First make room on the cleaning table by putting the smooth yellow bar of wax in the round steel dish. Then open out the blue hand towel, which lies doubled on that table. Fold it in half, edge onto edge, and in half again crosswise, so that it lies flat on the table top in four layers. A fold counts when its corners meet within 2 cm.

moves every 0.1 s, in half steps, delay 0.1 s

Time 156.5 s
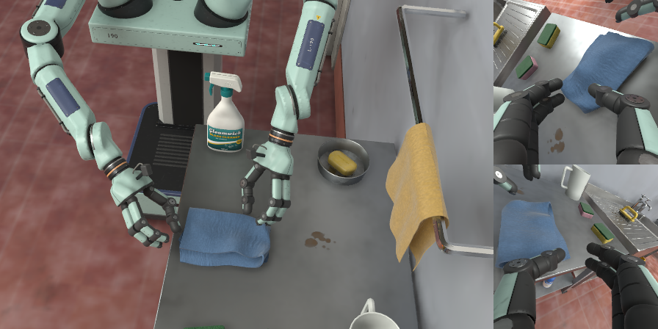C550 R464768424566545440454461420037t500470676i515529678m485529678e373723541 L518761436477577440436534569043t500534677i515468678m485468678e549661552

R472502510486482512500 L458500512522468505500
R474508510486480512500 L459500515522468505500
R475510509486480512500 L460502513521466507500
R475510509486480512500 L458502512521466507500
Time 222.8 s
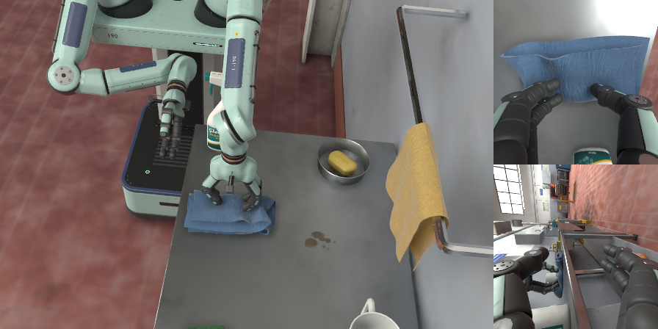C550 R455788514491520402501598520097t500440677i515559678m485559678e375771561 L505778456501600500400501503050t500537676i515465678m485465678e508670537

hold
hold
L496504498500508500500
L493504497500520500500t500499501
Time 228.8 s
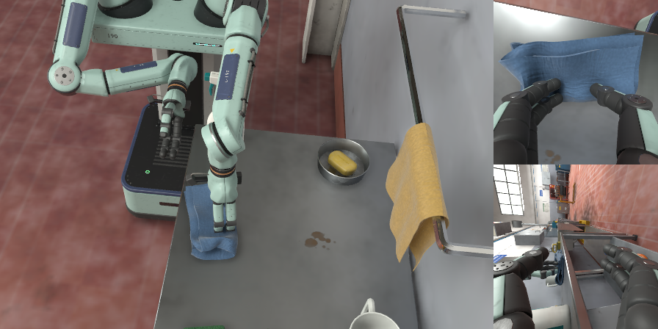C550 R455788514491521403502598521097t500440677i515559678m485559678e375771561 L500778445500600499478501598050t500537677i515465678m485464678e509685532

L532508496502466501500
L523506497500474500500
L515506500501486498500
Li500498500
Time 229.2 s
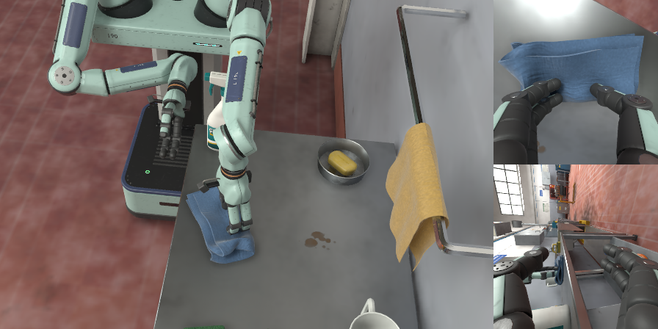C550 R455788515491521403502598520097t500440677i515559678m485559678e375771561 L505778445500600499461501592050t500537677i515465678m485464678e511687531

hold
hold
L502476501
L503452499m500500501
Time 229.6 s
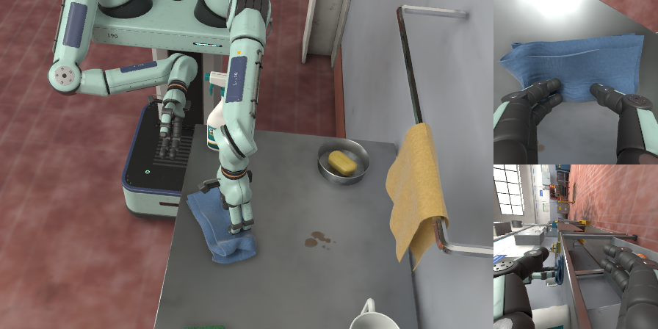C550 R455788514491521403502598521097t500440677i515559678m485559678e375771561 L505777445501600499461501592050t500537677i515464678m485464678e511686531

L501434498
L499430502i500501500m500501500
L499428502
L500436500
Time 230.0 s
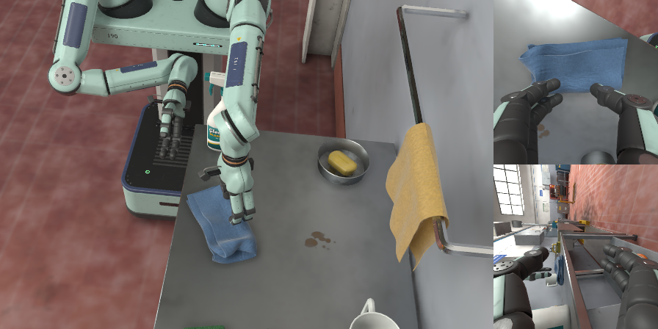C550 R455788514491521403502598520097t500440677i515559678m485559678e375771561 L505763445501600499461501592051t500537677i515464678m485465678e510680533

L500460500
L500486500500500500500
hold
hold
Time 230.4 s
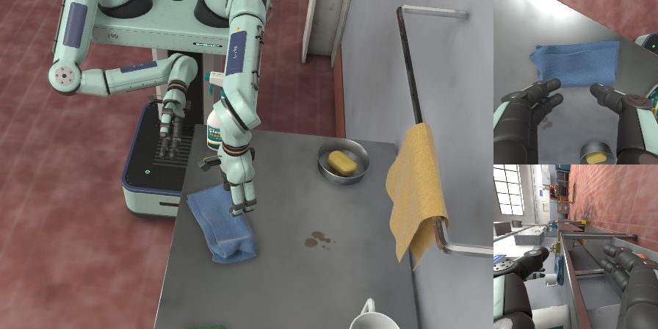C550 R455788514491521403502598521097t500440677i515559678m485559678e375771561 L505757445501600499461501592050t500537677i515464678m485465678e510679534

hold
L496510494497500503500t500496500i500504500m500504500
L494518484492502503500t500492500i500507500m500507500
L493524482491502505500t500489500i500510500m500510500
L493524482491502505500t500489500i500511500m500511500
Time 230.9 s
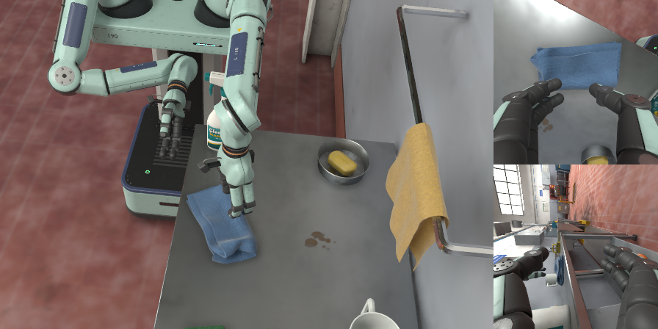C550 R455788514491521403502598521097t500440677i515559678m485559678e375771561 L504760443499600496462503592041t500532677i515469678m485469678e510679533

L493522480489502504500t500496500m500507500
L493522480489502504500t500492497i500506498m500506498
L493522480489502506500t500498500i500501500m500501500
L493524482491502507500t500496500i500503500m500504500
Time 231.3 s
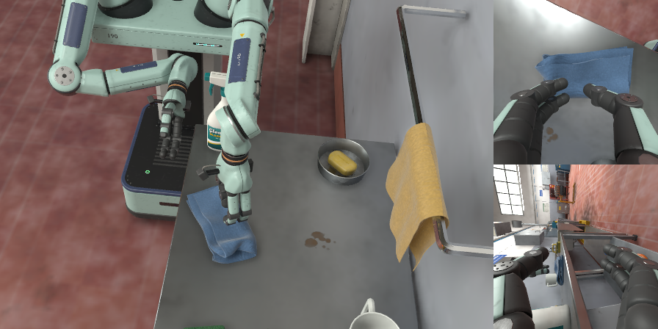C550 R455788514491521403502598521097t500440677i515559678m485559678e375771561 L503765438496599490463508592021t500523676i515478677m485479677e512680533

L494522482491502505500t500495499i500505499m500505499
L494524484492502503500t500483493i500514495m500514495
L497524488t500499500i500501500m500501500
L498526495497500503500t500498500i500502500m500502500
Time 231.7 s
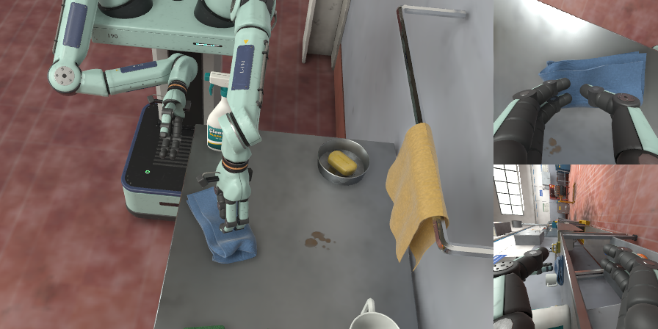C550 R455788514491521403502598521097t500440677i515559678m485559678e375771561 L501769435492599485464512592009t500516674i515484676m485484676e513682533

L499528497497500501500t500509504i500494503m500494503
L500528500t500505502
L500526500
L500524500
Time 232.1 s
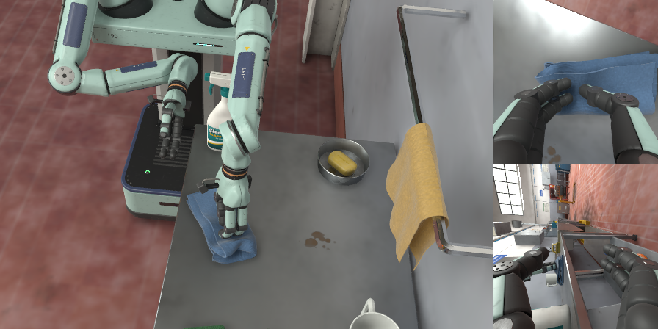C550 R455788514491521403502598521097t500440677i515559678m485559678e375771561 L501775434492598483464513592014t500519676i515482678m485482678e514685532

L500516500
Lt500502501
hold
hold
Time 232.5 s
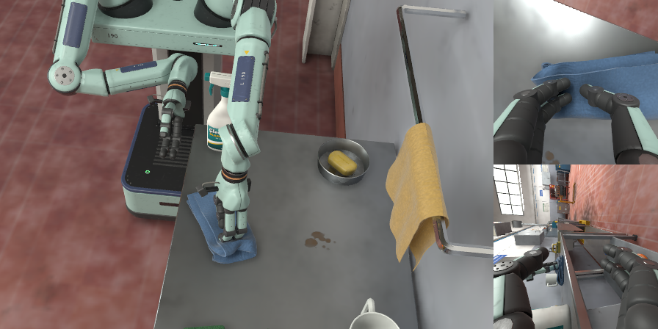C550 R455788514491521403502598521097t500440677i515559678m485559678e375771561 L501777434492598483464513592014t500519676i515481678m485482678e514686532

L506506502t500507501i500496500m500495500
L509506504500502500500t500512501i500493500m500490500
L511506505t500517501i500490500m500485500
L511504505t500521501i500489500m500482500
L509504504t500524501i500486500m500480500
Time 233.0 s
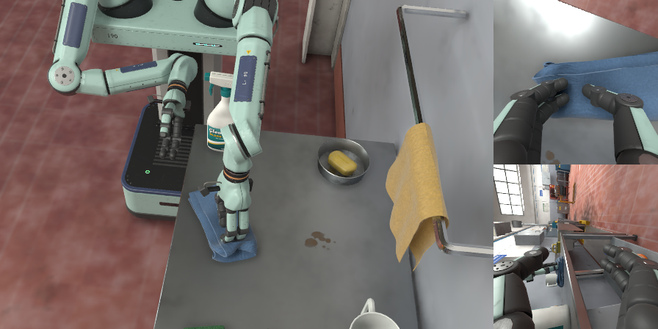C550 R455788514491521403502598521097t500440677i515559678m485559678e375771561 L502777435491598483464513592030t500526675i515475678m485473677e515685532

L508504506t500526501i500483500m500479500
L508506506t500527500i500480500m500477500
L508506506t500528499i500478499m500477499
L508506506t500526499i500477500m500481499
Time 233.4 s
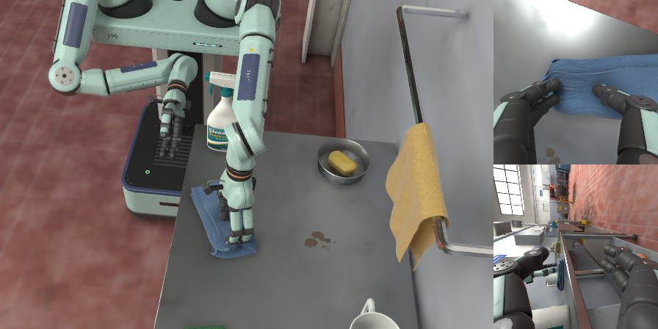C550 R455788514491521403502598520097t500440677i515559678m485559678e375771561 L504777435491598482464513592071t500548675i515458677m485451677e516684532

L509506504i500492500m500496500
L507506503t500492501i500509500m500509501
L507506503t500472500i500522499m500521501
L509504504t500493502i500501501m500503501
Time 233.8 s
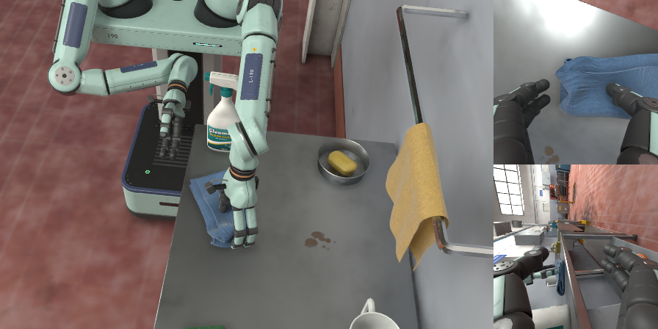C550 R455788514491521403502598520097t500440677i515559678m485559678e375771561 L505777436491598484464512593092t500562675i515450677m485445677e517683533

L513504501t500497501i500497501m500500501
L511504500t500502501i500494501m500498501
L509506504t500489499i500511499m500510499
L509506504t500481498i500518498m500517498
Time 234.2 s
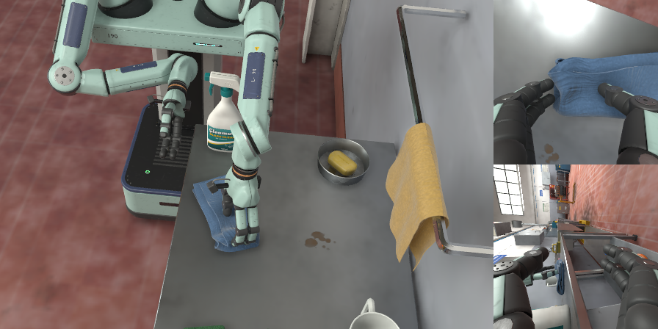C550 R455788514491521403502598521097t500440677i515559678m485559678e375771561 L507777437491598483464512593077t500551676i515452678m485450678e518682533

L512504503t500484498m500514498
L510504502i500510499
L509502504t500496500i500505500m500506500
L509502504t500498501m500504501
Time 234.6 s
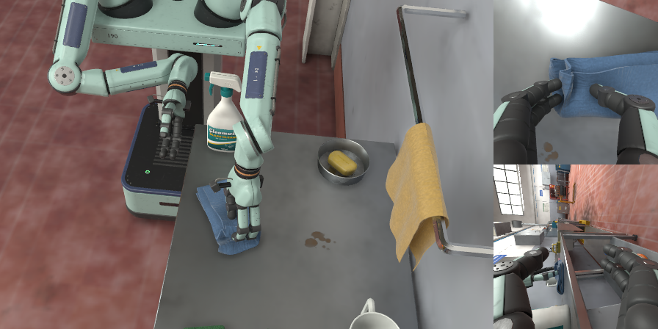C550 R455788514491521403502598521097t500440677i515559678m485559678e375771561 L508777438491598483464513593046t500535674i515469677m485464677e520681534

L510502502t500500502i500501501m500502501
L508502501
Li500501501m500501500
hold
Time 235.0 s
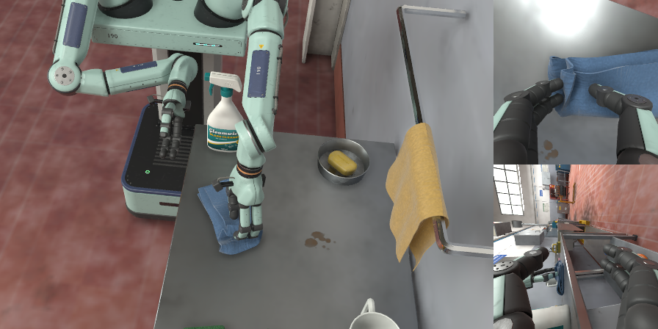C550 R455788514491521403502598521097t500440677i515559678m485559678e375771561 L510777438491598483464513592044t500535676i515470677m485466678e520680534

hold
hold
L502484501
L502464501t500501500
L502450501
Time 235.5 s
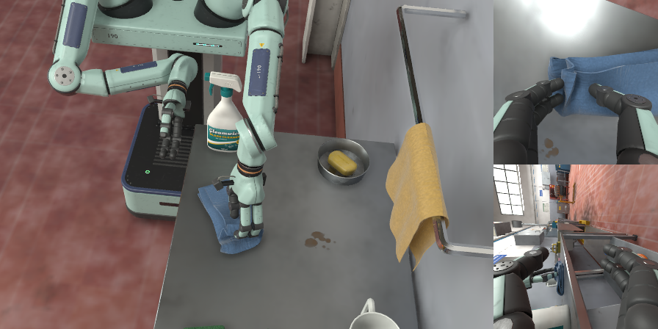C550 R455788514491521403502598521097t500440677i515559678m485559678e375771561 L510773438491598483464513592044t500535676i515470678m485466678e520678535

L504448502
L511446500t500502500i500493500m500497500
L520446500t500506500i500490500m500494500
L526446500t500509500i500487500m500491500
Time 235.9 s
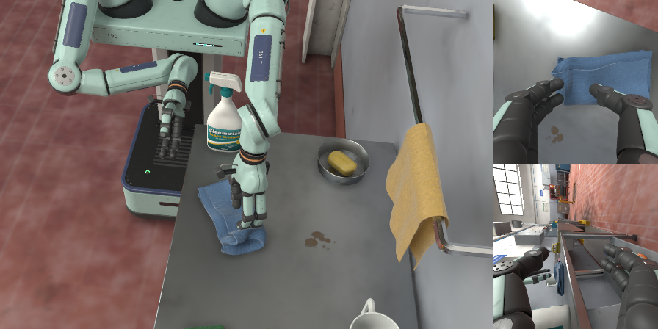C550 R455788514491521403502598521097t500440677i515559678m485559678e375771561 L512762438492598483464513592050t500537676i515466678m485464678e521673536

L526452500t500511500i500487500m500489500
L517470501t500510500i500490500m500490500
hold
L500500500i500497500
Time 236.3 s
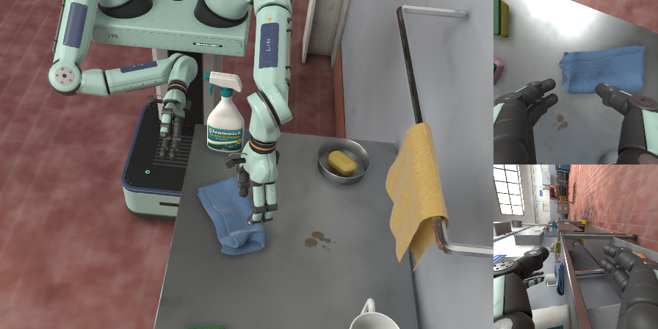C550 R455788514491521403502598521097t500440677i515559678m485559678e375771561 L516756438491598483464513593073t500549676i515453678m485453678e522671538

hold
hold
L498506510503500497500t500503500i500496500m500496500
L498510519506498496500t500506500i500493500m500493500
L498512525508498497500t500509500i500490500m500490500
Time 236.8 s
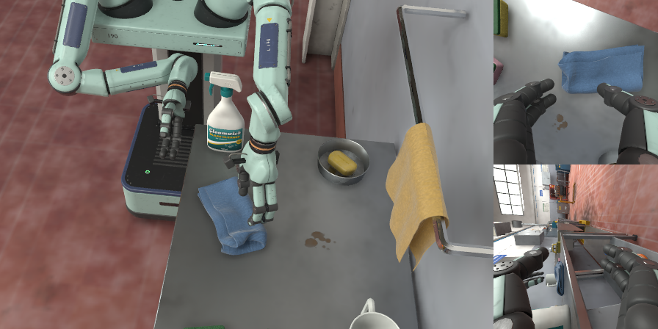C550 R455788514491521403502598521097t500440677i515559678m485559678e375771561 L516757439493598484464512593078t500551676i515451678m485450678e522671538

L498512525509500495500t500511500i500489500m500489500
R500500500 L498514525509500495500t500512500i500488500m500489500
L496514524509500495500t500512500i500488500m500488500
L498512525508498497500i500491500
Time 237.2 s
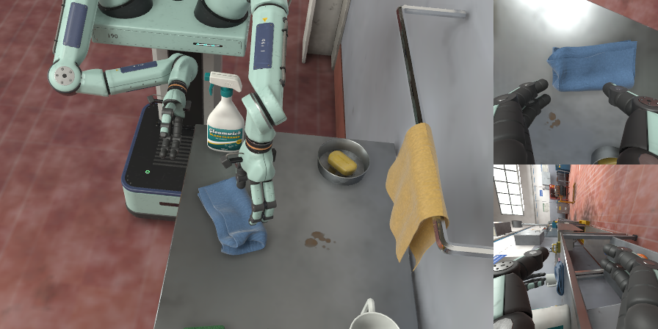C550 R455788514491521403502598521097t500440677i515559678m485559678e375771561 L515759445496599490464508593104t500564676i515437678m485438678e520669538

L498512525508500497500
L499512523509500495500
L499512523509500495500
L497516523508500497500
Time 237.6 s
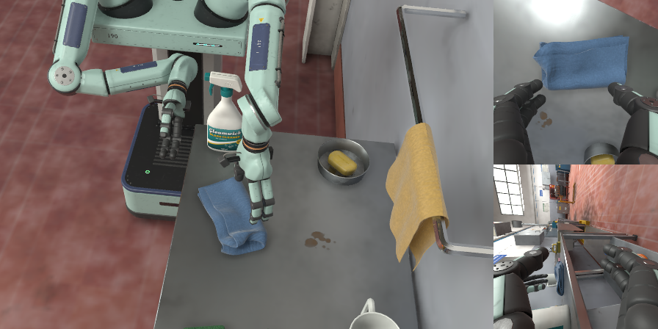C550 R455788514491521403502598521097t500440677i515559678m485559678e375771561 L515762449498600495464504593117t500570676i515431678m485431678e519668538

L498518519508498497500
L497520512
L496524505
L497524501
